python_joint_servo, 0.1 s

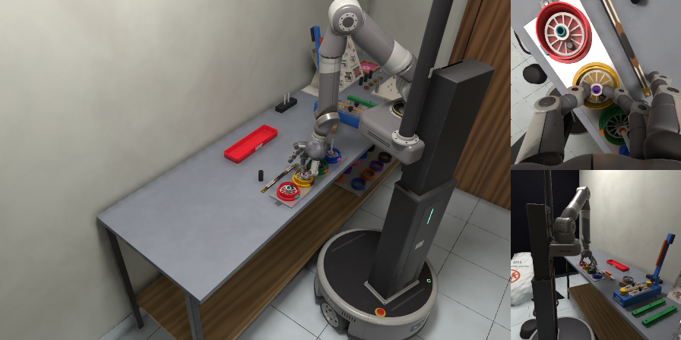R joints -61 43 -5 140 -17 -22 100, 257 319 855, 8 23 -97, 96 -27 1, 19, tips 0 -21 176, 30 97 176, 0 21 178, -30 95 176. Torso joints 876. Base. Camera -777 1211 1949, 66 -41 -62, -53 -85 0
arm.servo_j([-1.060, 0.755, -0.089, 2.451, -0.290, -0.379, 1.749])
arm.gripper.move(0.019)
arm.move_thumb(0.000, -0.021, 0.176)
arm.move_index(0.030, 0.097, 0.176)
arm.move_middle(0.000, 0.021, 0.178)
arm.move_ring(-0.030, 0.095, 0.176)
torso.move(0.876)
base.move(0.000, 0.000, 0.000)

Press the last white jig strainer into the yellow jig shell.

arm.servo_j([-1.062, 0.761, -0.091, 2.449, -0.285, -0.384, 1.749])
arm.gripper.move(0.021)
arm.move_thumb(0.000, -0.023, 0.176)
arm.move_middle(0.000, 0.023, 0.178)
arm.move_ring(-0.030, 0.094, 0.176)
